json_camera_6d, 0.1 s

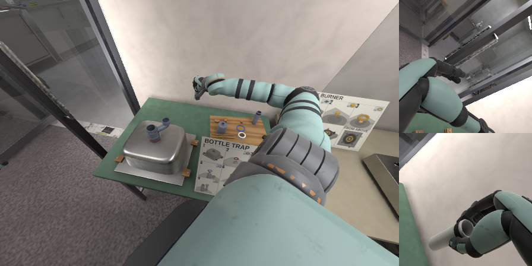R -14 -228 702, -17 24 96, -41 -90 16, 18, tips 13 23 104, 18 54 105, 4 53 105. L -446 58 288, 32 -79 53, 91 11 -39, 81, tips 13 10 103, 18 -89 104, 3 -89 105. Base. Head -46 49. Camera 709, 4 -63 -78
{"right": {"position": [-0.014, -0.228, 0.702], "rotation": [-0.896, 0.366, -0.252, -0.411, -0.898, 0.156], "gripper": 0.018, "thumb": [0.013, 0.023, 0.104], "index": [0.018, 0.054, 0.105], "middle": [0.004, 0.053, 0.105]}, "left": {"position": [-0.446, 0.058, 0.288], "rotation": [-0.252, -0.609, -0.752, 0.913, 0.108, -0.393], "gripper": 0.081, "thumb": [0.013, 0.010, 0.103], "index": [0.018, -0.089, 0.104], "middle": [0.003, -0.089, 0.105]}, "base": [0.000, 0.000, 0.000], "head": [-0.802, 0.853]}

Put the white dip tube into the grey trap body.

{"right": {"position": [-0.057, -0.215, 0.679], "rotation": [-0.858, 0.411, -0.308, -0.469, -0.871, 0.145], "gripper": 0.003, "thumb": [0.014, 0.035, 0.100], "index": [0.017, 0.045, 0.102], "middle": [0.004, 0.049, 0.103]}, "left": {"position": [-0.446, 0.059, 0.288], "rotation": [-0.252, -0.608, -0.753, 0.913, 0.109, -0.393], "gripper": 0.081, "thumb": [0.013, 0.010, 0.103], "index": [0.018, -0.089, 0.104], "middle": [0.003, -0.089, 0.105]}, "base": [0.000, 0.000, 0.000], "head": [-0.801, 0.852]}
